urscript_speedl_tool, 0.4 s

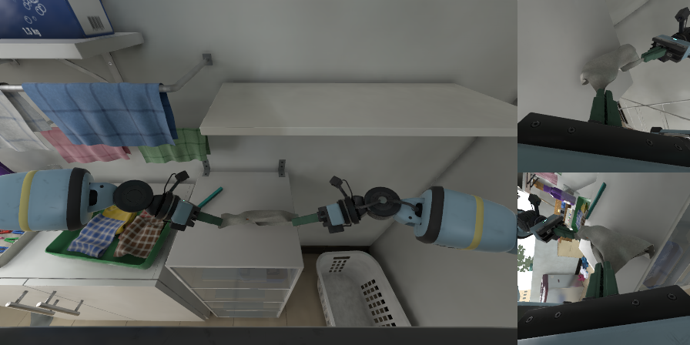R 109 436 264, -87 48 7, 44 72 53, 2. L -118 433 264, 77 63 9, 54 -59 -60, 2. Base. Head 0 43. Camera 1398, 0 68 73, 100 0 0

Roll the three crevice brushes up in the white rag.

speedl(in_tool([0.015, 0.038, 0.017, 0.02, 0.01, 0.50]), a=5) # right
rq_move(242) # right
speedl(in_tool([0.011, -0.038, 0.021, -0.01, 0.05, -0.56]), a=5) # left
rq_move(255) # left
set_base([0.000, 0.000, 0.000])
set_head([0.00, 0.00])
